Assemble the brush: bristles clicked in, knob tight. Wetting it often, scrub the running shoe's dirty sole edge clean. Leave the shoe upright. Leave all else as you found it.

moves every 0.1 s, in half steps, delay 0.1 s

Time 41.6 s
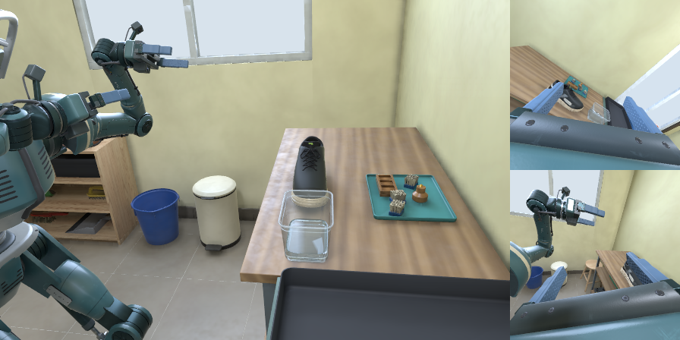C525 R419547448545506589583461461110e387549325 L449535508597510480486458410110e393592560

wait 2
R498494500502498500500
R496486499506496501500
R493478498512496499500e497508495
R491470496516494498500e494506493
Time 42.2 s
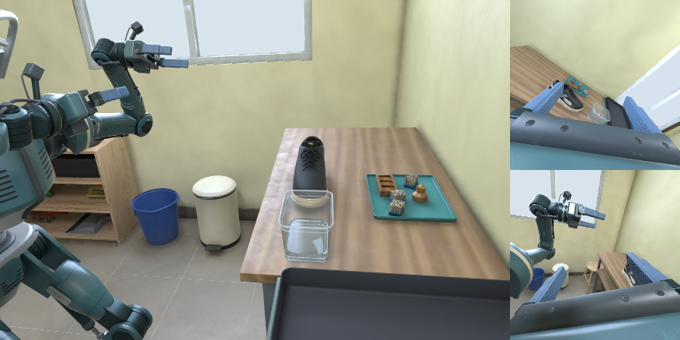C525 R419544448543502590584463461110e386550324 L449535508597510480486458410110e393592560

R484464496518490500500e494510491
R482460494519486502500e495518489
R477458491520482499500e493520487
R472456486520480499500e490520484
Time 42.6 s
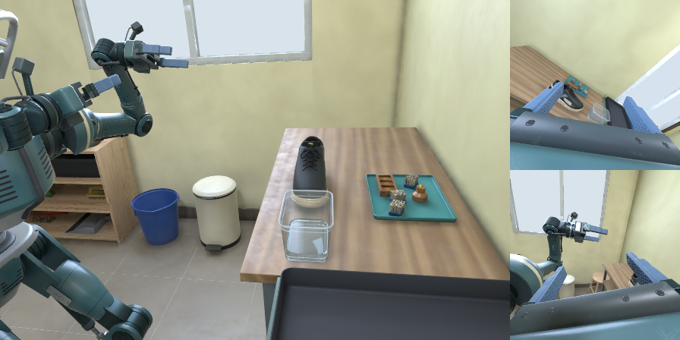C525 R415536447534489593588467464110e385553322 L449535508597510480486458410110e393592560

R467462483518478500500e490524486
R464468480515476501500e487526482
R461480477508476500500
R463490474502476500500
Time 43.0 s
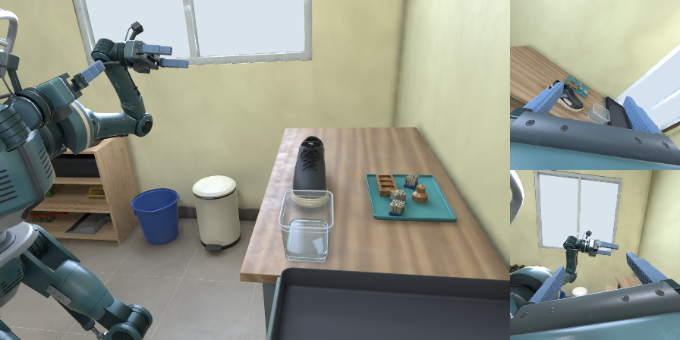C525 R407529442518479596593470477110e382558318 L449535508597510480486458410110e393592560

R467504473494478501500e481528480
R475520473486482503500e481530482
R485538471479488505500e480530484
R498550467473494509500e478528485
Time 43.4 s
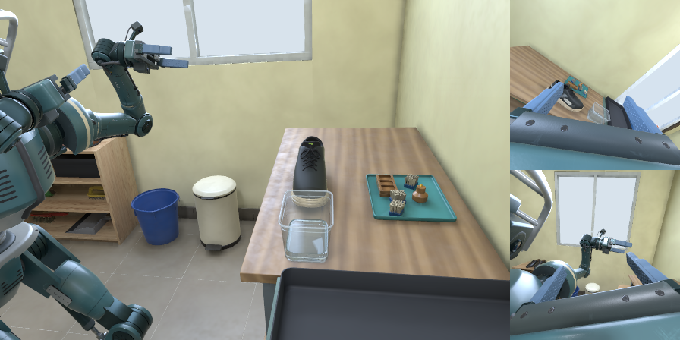C525 R401533436505488599595471492110e377564314 L449535508597510480486458410110e393592560

R514560464466504512500e475526481
R531570457463514515500e473526482
R547574447461524518500e471520484
R561576438460536522500e471518482
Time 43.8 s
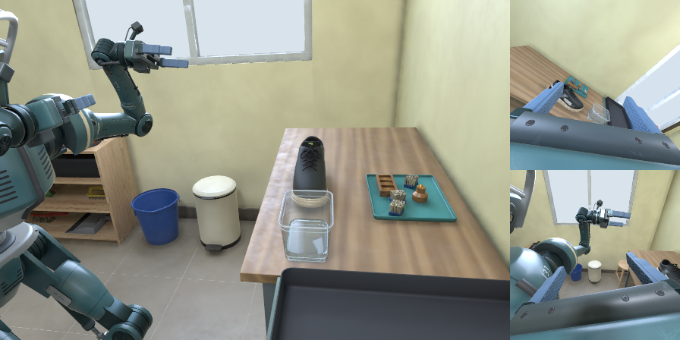C525 R407547427514515598597480490110e371569310 L449535508597510480486458410110e393592560

R573572427463546524500e470518487 Le500502500
R580566414466554523500e470518487
R581558402473562523500e470516489
R580550390479568522500e471512491
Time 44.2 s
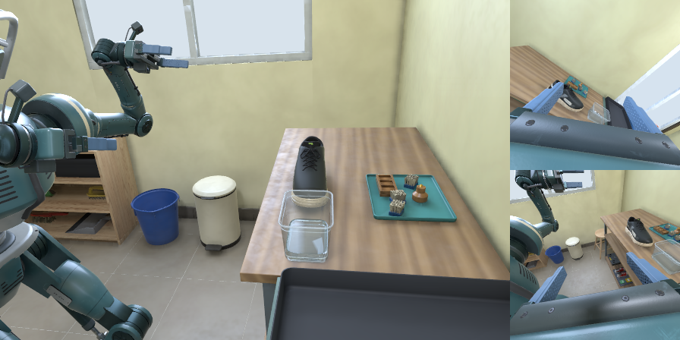C525 R423562408543542580589491456110e365573308 L449535508597510480486458410110e393592560

R576540380484572518500e471512491
R566528377489574515500e476510494
R556518377492572510500e475506492
R545510380498568507500e478504495
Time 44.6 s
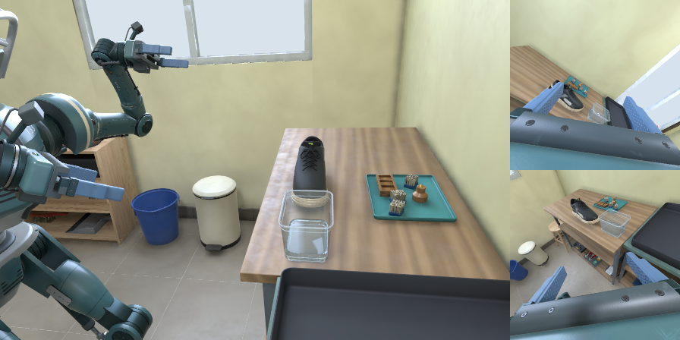C525 R436568385568554549561495421110e360575306 L449535508597510480486458410110e393592560

R533504385501566504500e480508495
R523500393502560501500e483506496
R516496405503552497500e483506496
R509492420503546497500
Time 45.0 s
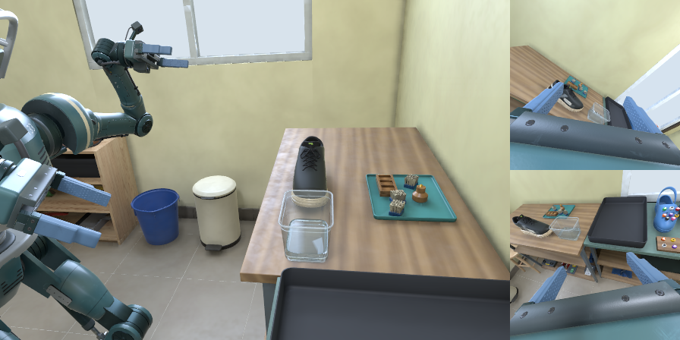C525 R442569361582556514519497402110e355577305 L449535508597510480486458410110e393592560

R505492435503538497500
R501492452503528495500
R501496469501518498500
R501498485500508498500
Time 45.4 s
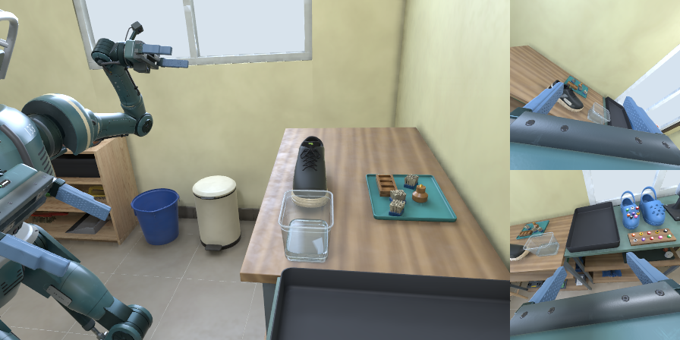C525 R443568348585553494493500400110e352577304 L449535508597510480486458410110e393591560

hold
R500500500500500500500
hold
R500500500
hold
B500502499
B501505497
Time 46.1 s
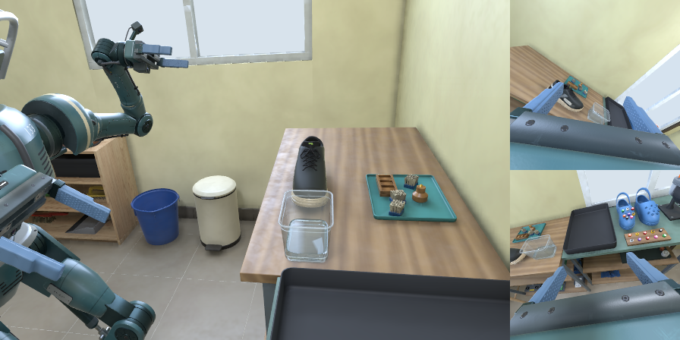C525 R443567347584553492491500400110e352577304 L449535508597510480486458410110e393592560

B502508494
B502510492
B502513491
B503515490
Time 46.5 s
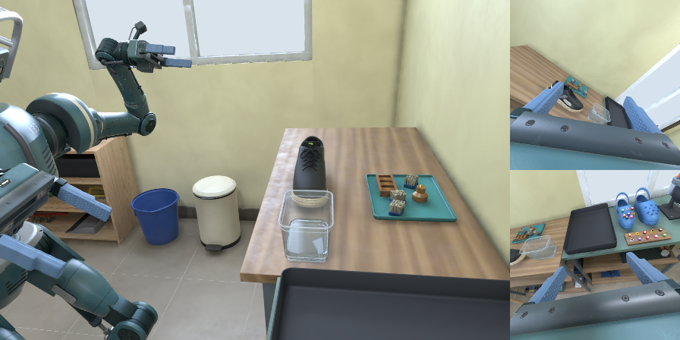C525 R443568348584553491489500401110e351577308 L452535509597510478484458411110e398592563

B504518488
B504520486
B504523484
B505525482
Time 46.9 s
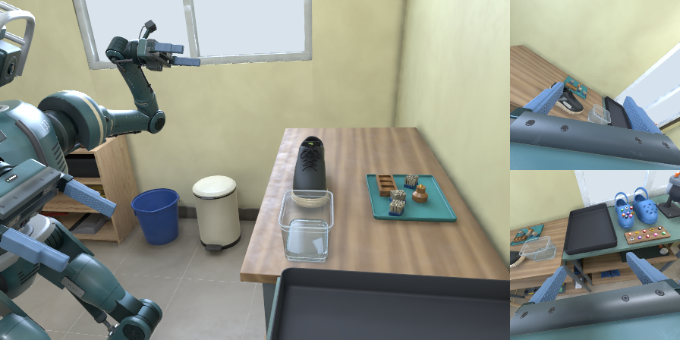C525 R443568351584553488486500401110e350577313 L457535512596510475481458411110e404592567

B506527481
B506529479
B506531478
B507532477
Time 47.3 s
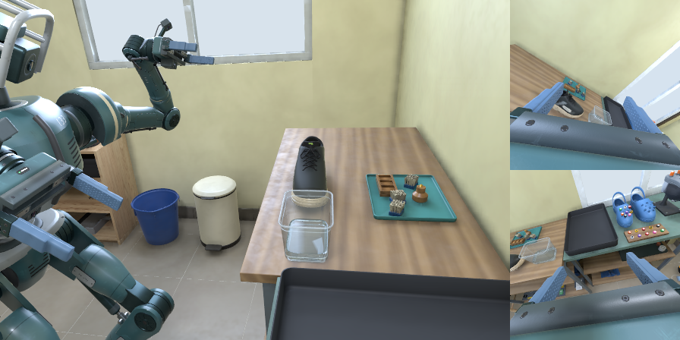C525 R443568356583553483480500402110e347577326 L468535516594510469476458413110e420591575

B507534476
B507535475
B508537474
B508538473
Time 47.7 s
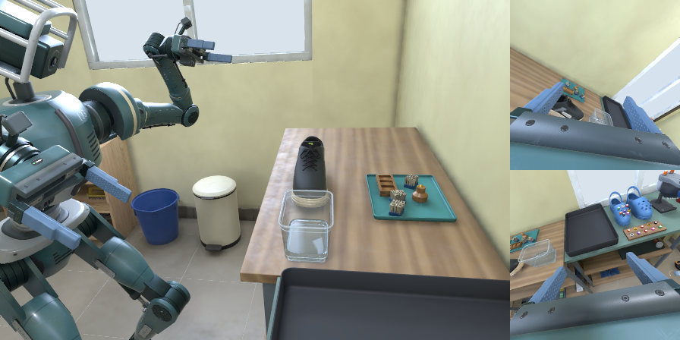C525 R444568362582553477473500404110e346577336 L478535519592510463470458414110e433591581

B508539473
B508539473
B509539472
B509540471
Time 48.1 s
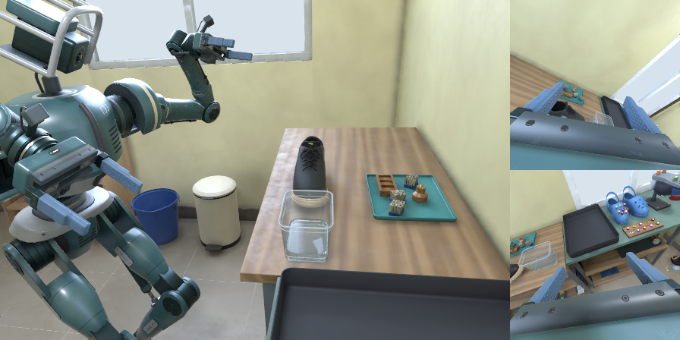C525 R445567369579553470465500406110e346577355 L494535523589510455462458417110e458591589

B509540471
B508540472
B508539472
B508539472
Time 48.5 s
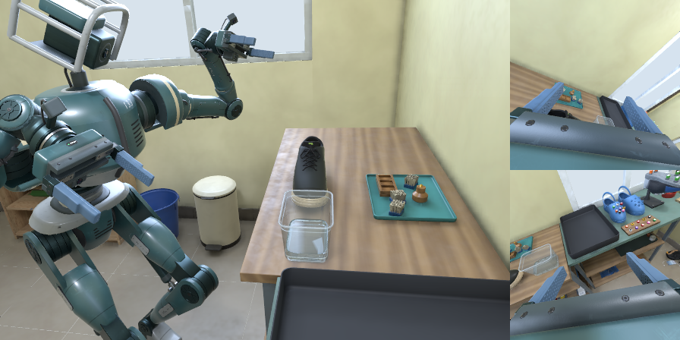C525 R447568376576553463457500410110e347577370 L510535525584510447455458421110e478591594

B508539473
B508538474
B508537474
B508536474
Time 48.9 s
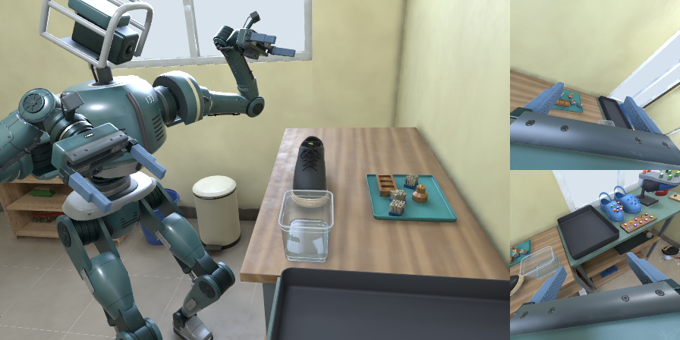C525 R450567383573553457450500414110e350577384 L524535526580510440449458425110e498591597

B507534475
B507532477
B506531478
B506530479
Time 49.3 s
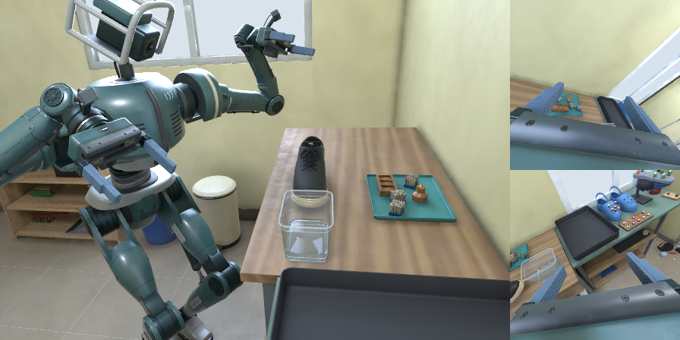C525 R452567388570553452443500418110e352577397 L537535525575510435444458429110e516591598

B506528481
B505525482
B504523484
B504521485
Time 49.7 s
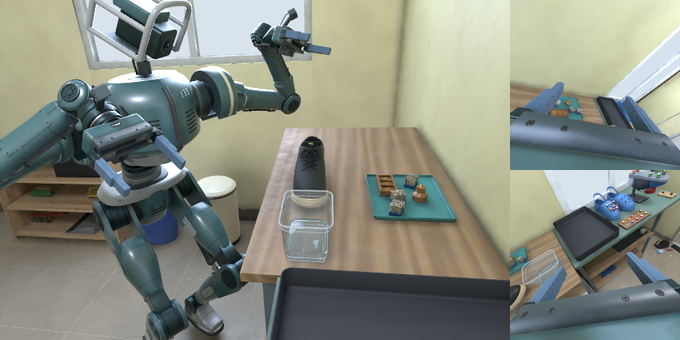C525 R455568392567553448439500421110e355577406 L547535524571510430440458432110e530592598

B504519487
B503516488
B503514490
B502511492
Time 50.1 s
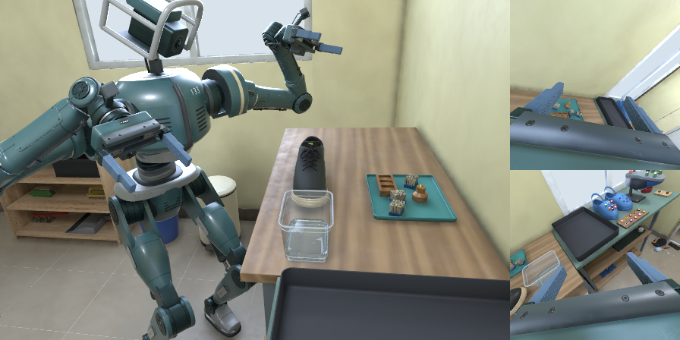C525 R456568395565553445436500424110e358577412 L554535523568510428437458435110e539592598

B502508495
B501505497
B500503498
hold
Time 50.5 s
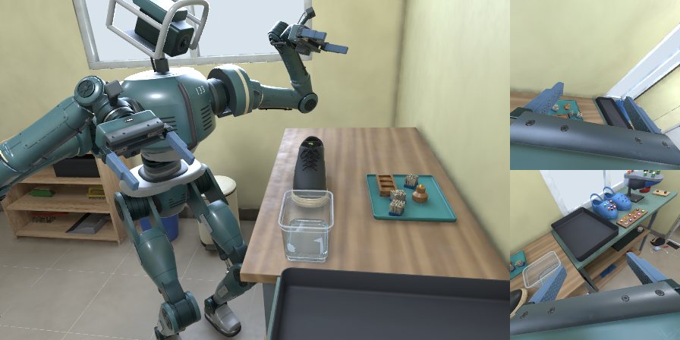C525 R457568396564553444434500424110e358577414 L557535523567510427436458435110e542592598

hold
hold
hold
hold
R500494500 L500494500
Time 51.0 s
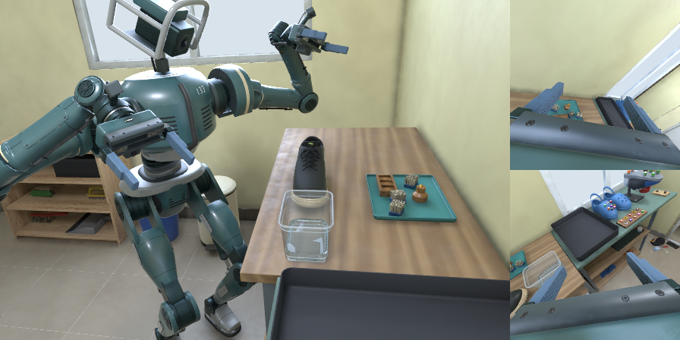C525 R457567396564553444434500424110e358577415 L556535523567510427436458436110e542592598

R500480500e500482500 L500480500e500480500
R500464500e500462500 L500464500e500464500
R500452500e502454500 L500452500e500452502
R500450500e504456499 L500450500e500448502
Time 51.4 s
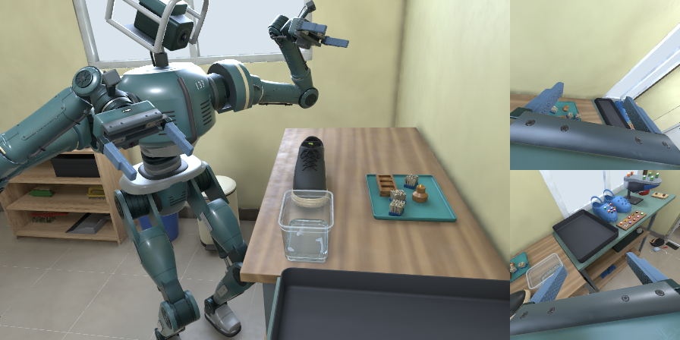C525 R457562396564553444434500425110e359572414 L556529523567510427436458436110e542587598

R500454500e502456500 L500454500e500454500
R500466500e495458503 L500466500e499470496
R500484500e495474503 L500482500e499486496
hold
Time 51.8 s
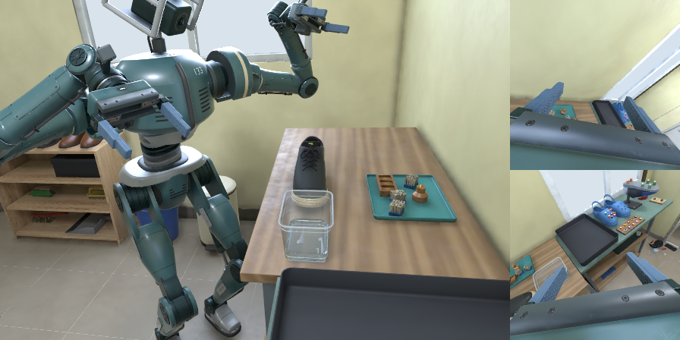C525 R457553396564553444434500425110e358562415 L556520523567510427436458436110e542577598

hold
R500498500
hold
L500500500500500500460
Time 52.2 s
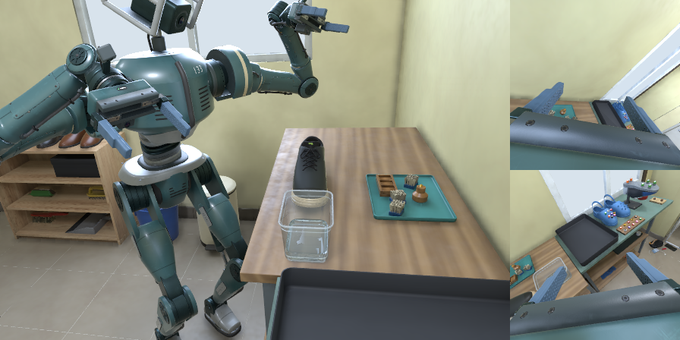C525 R457553396564553444434500425110e358562415 L556520523567510427436458436110e542577598

L505510495504500501460
L513522486509502502460
L524542473515504502460
L534560463523506503460
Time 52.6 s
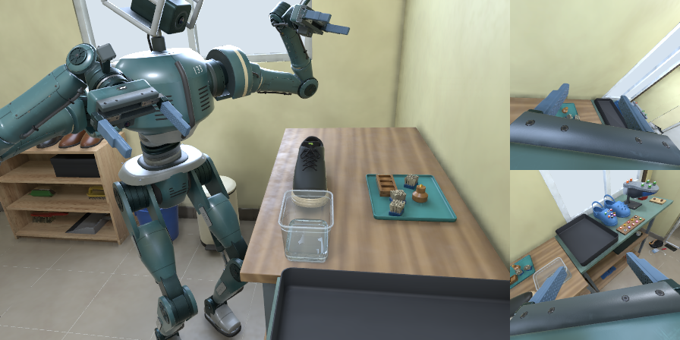C525 R457553396564553444434500425110e358562415 L559525520566516427436462434082e542578598

L538574456528506503464
L538582456530506505500
L533588459530508505500
L528592464530508503500
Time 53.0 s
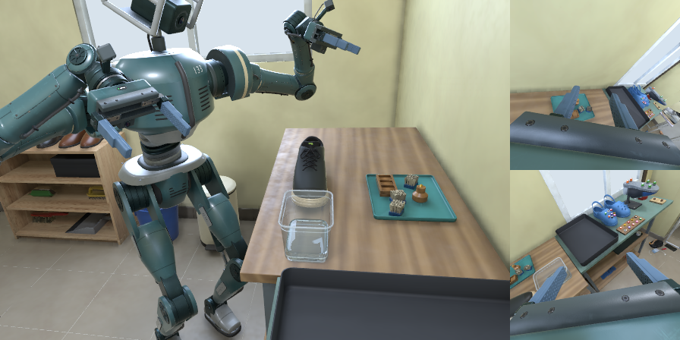C525 R457553396564553444434500425110e359562415 L566540512562531428433473431051e541579599

L525594467530510503500
L521596470528510503500e493492512
L514598474528510503500e493490514
L511600477528510503500
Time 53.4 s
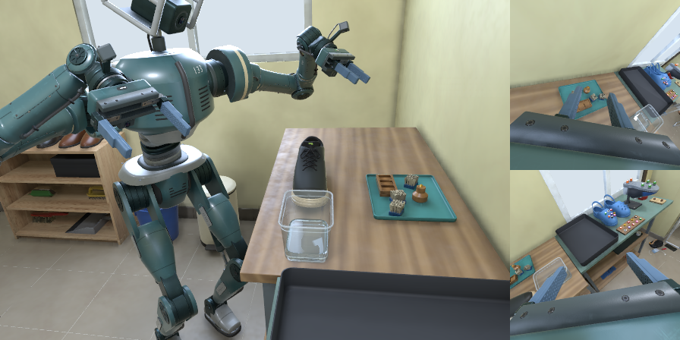C525 R457553396564553444434500425110e359562415 L571564504555550433428488432046e539579602

L506596482526512504500
L505592486526512504500
L501574489519508503500
L501550494513506501500
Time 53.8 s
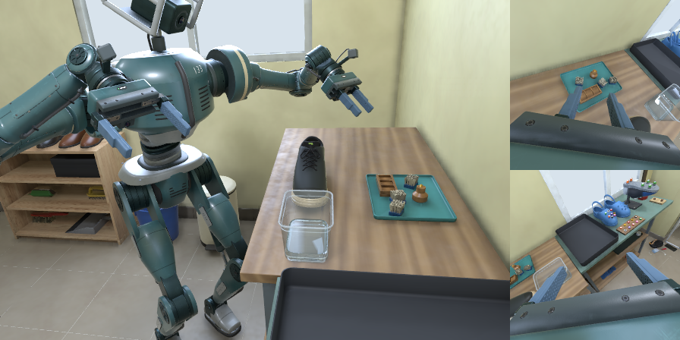C525 R457553396564553444434500425110e358562415 L572583500549562439423498436046e539577603

L500524498506504501500
L500508500
hold
hold
L505506486502504500508
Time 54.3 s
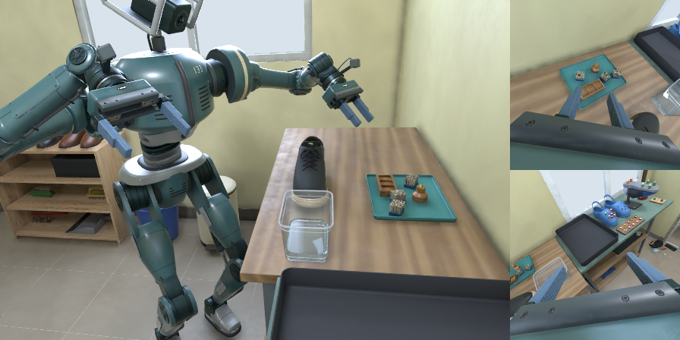C525 R457553396564553444434500425110e358562415 L572586500548564440422500438046e539577603

L508516475502510501500
L513522470504512501500
L515522469504514501500e518444491
L518522471502514501500e516488480
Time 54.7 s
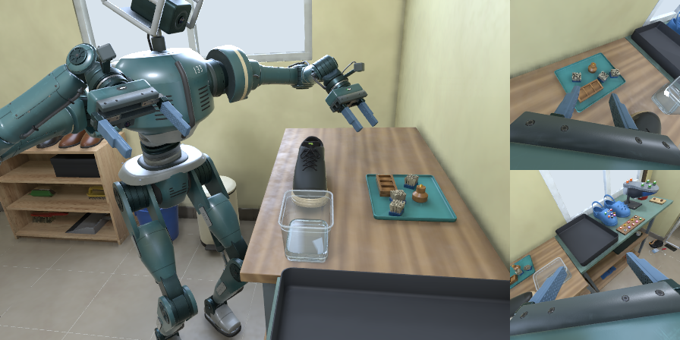C525 R457553396564553444434500425110e358562415 L574590495543566438417501444054e543566601

L517526467503514503500e516540463
L521538450507522504500e519580442
L526548430509530504500e521588417
L528556421509534504500
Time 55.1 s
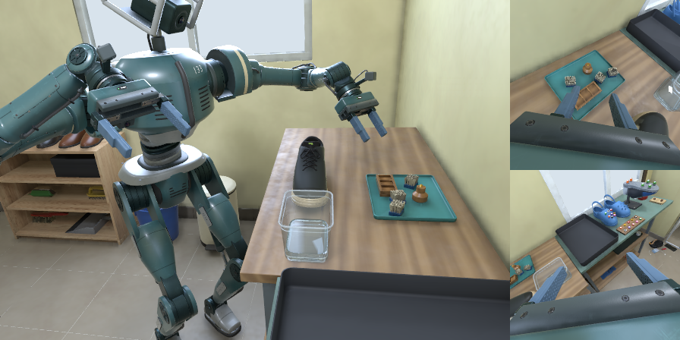C525 R457553396564553444434500425110e359562415 L578597485532570436410501456054e546579589

L528556421509534502500
L527552425509532502500
L526548432509530502500
L522538447507524502500
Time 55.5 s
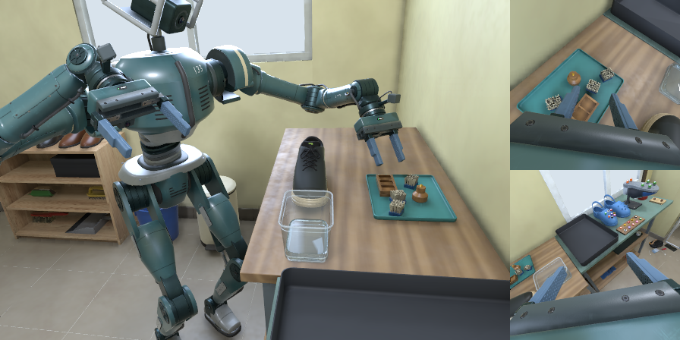C525 R457553396564553444434500425110e358562415 L583607470516574435403501477054e549588573

L516526465502516501500
L509512485
L503504497500502500500
hold
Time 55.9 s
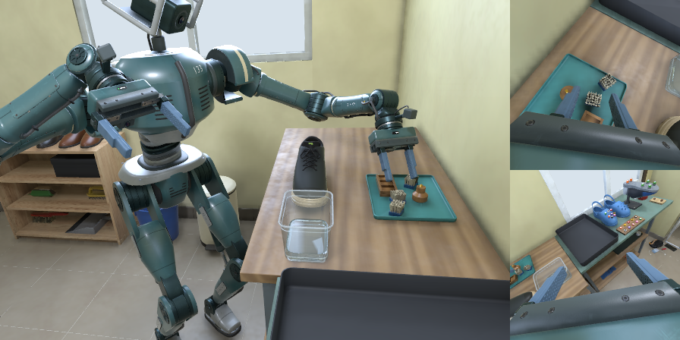C525 R457553396564553444434500425110e358562415 L586613461506576436400500491054e549590561

hold
L498508500500502500500
L496516499500506500500
L495530497500508500500
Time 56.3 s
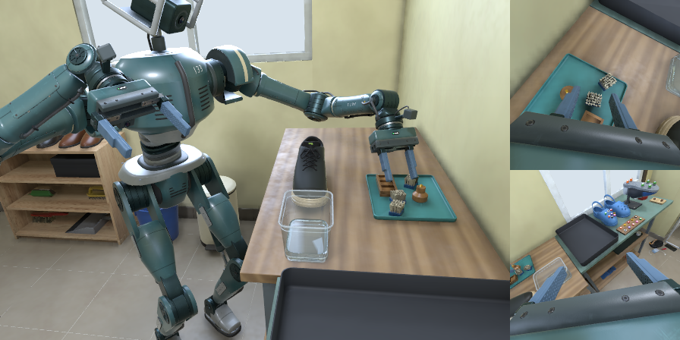C525 R457553396564553444434500425110e358562415 L586614461505576436400500492054e549590561

L495540497500508500500
L497542497
L500534500
L500522500
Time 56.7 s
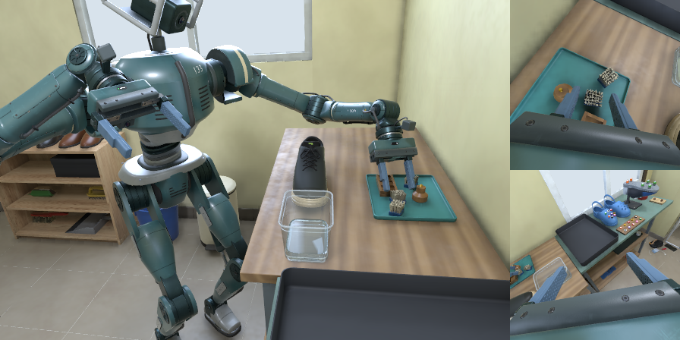C525 R457553396564553444434500425110e358562415 L585622461502576436400500497054e548593561

L500512500
hold
hold
hold
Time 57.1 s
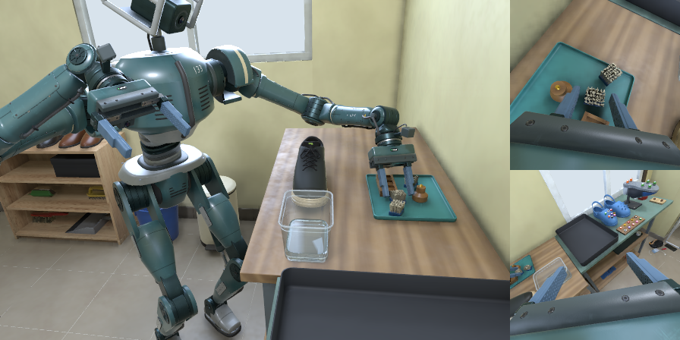C525 R457553396564553444434500425110e358562415 L585625461502576435400500497054e547593561

L500500500500500500460
L500500500500500500460
L500500500500500500460
L500500500500500500460
L500500500500500500463
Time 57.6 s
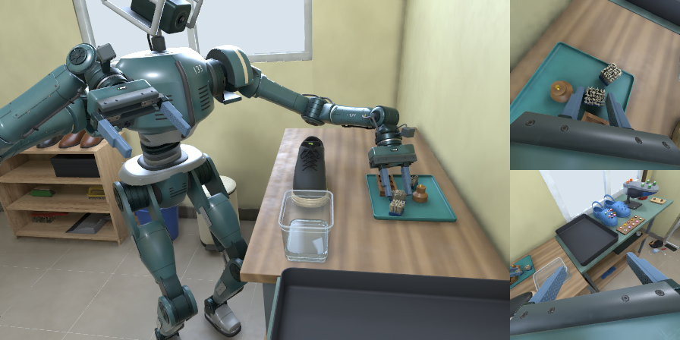C525 R457553396564553444434500425110e358562415 L585625461502576435400500496032e547593561

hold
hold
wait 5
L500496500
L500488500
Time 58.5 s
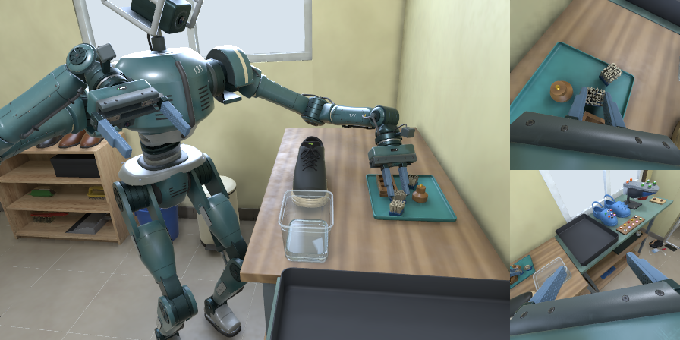C525 R457553396564553444434500425110e358562415 L585625461502576435400500497029e547593561

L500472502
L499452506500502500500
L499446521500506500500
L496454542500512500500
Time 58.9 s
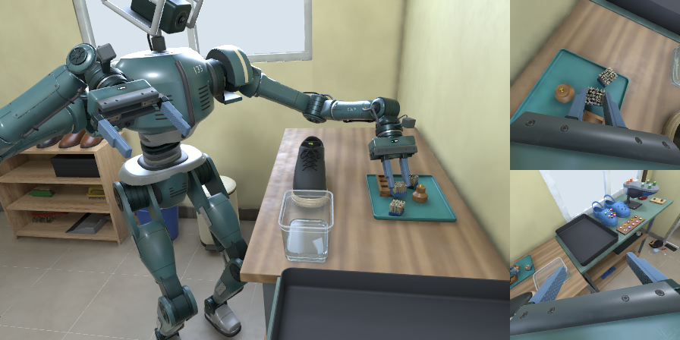C525 R457553396564553444434500425110e358562415 L585616463501576436400500498030e549590563

L495468563500518500500
L493484580500524500500
L494494578500524500500
L495498557500516502500
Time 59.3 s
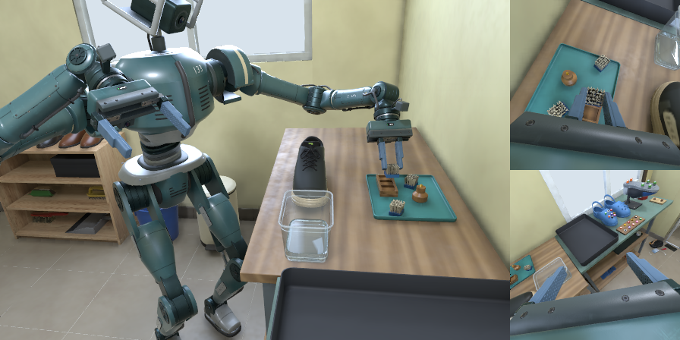C525 R457553396564553444434500424110e358562415 L584612476493576436401501512029e549587572

L496500532500510502500
hold
L501500504
hold
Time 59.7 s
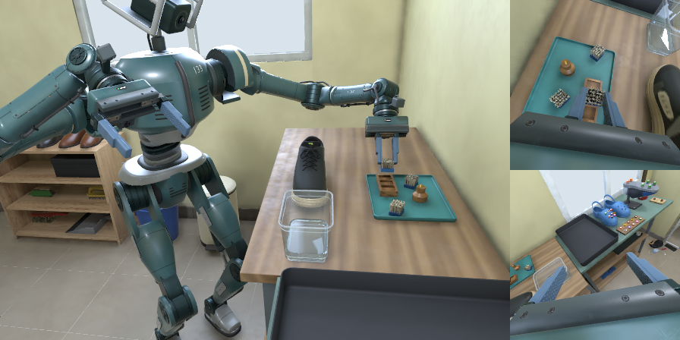C525 R457553396564553444434500425110e358562415 L584611483488576436402500518029e548585578

hold
L500502490
L497504478
L496510468502502500500
L497514462
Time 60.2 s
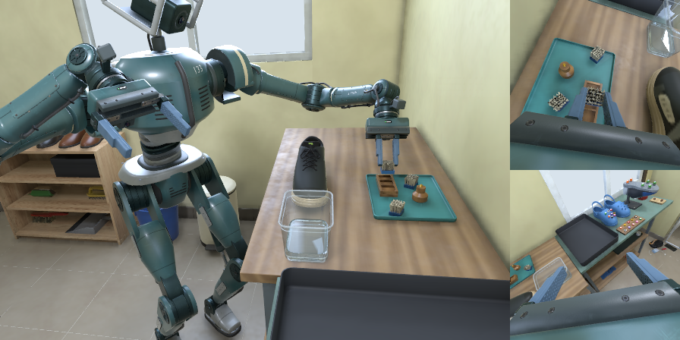C525 R457553396564553444434500425110e358562415 L583612479488577437402500519029e549586574

L496524468500502498500
L497530480
L500528492
L501520496
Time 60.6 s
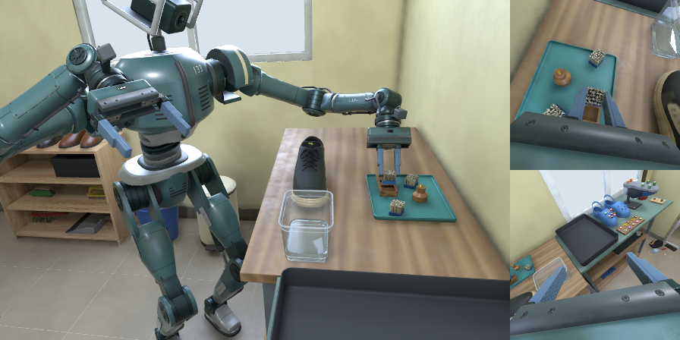C525 R457553396564553444434500425110e358562415 L582617474488577437402500520029e549588570

L500510500
hold
hold
hold
L500502500
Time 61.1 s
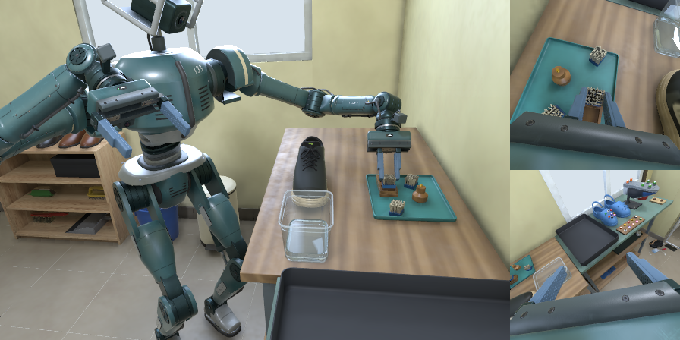C525 R457553396564553444434500424110e358562415 L582619474488577437402500520029e548589570

L500506500
L500512500
L500516498
L500514498
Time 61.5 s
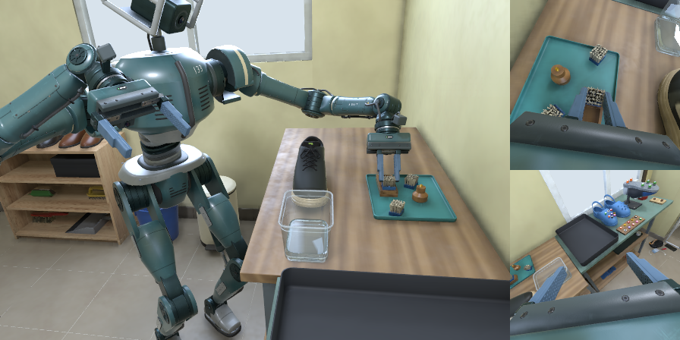C525 R457553396564553444434500425110e358562415 L582621473488576437402501520029e548589570

L500512500
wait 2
L500510500
L500518500
L500528500
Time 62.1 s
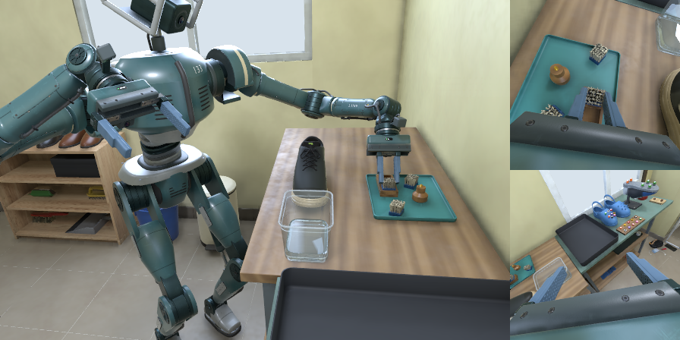C525 R457553396564553444434500424110e358562415 L582622473488576436402501519029e548590570

L500540502
L500550502
L500554500
L500544500
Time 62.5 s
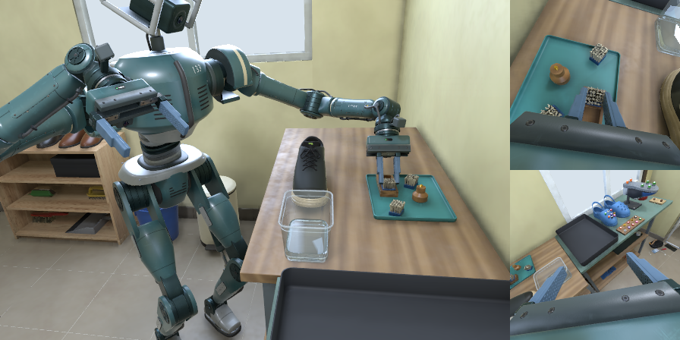C525 R456553396564553444434500424110e358562415 L582622473488575434402501519029e547591571

L500530500
L499510502
L499492502
L499482502
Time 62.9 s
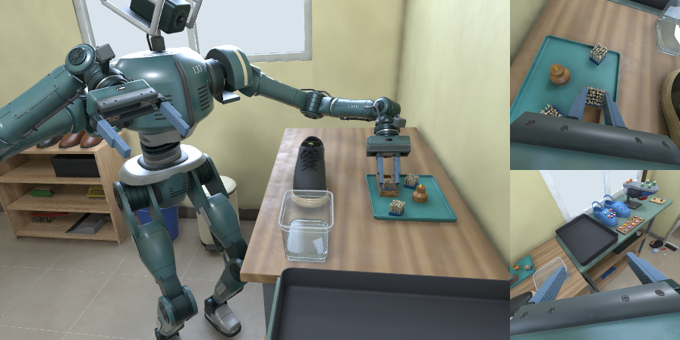C525 R457553396564553444434500425110e358562415 L582622473488575435402501519029e548590571

L500478500
L500486500
hold
hold
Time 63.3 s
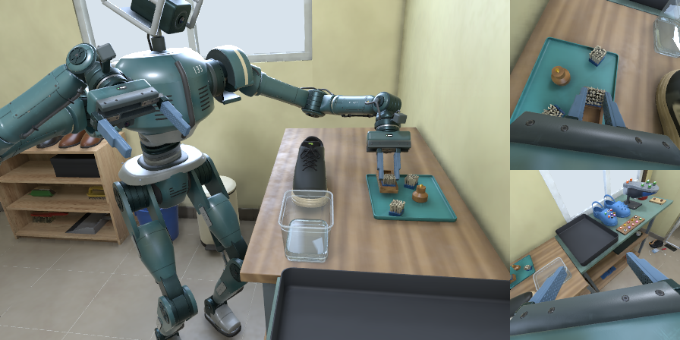C525 R457553396564553444434500425110e358562415 L582619473488577437402500519029e549589570

hold
L500502500
L500506500
L500510500
L500514500
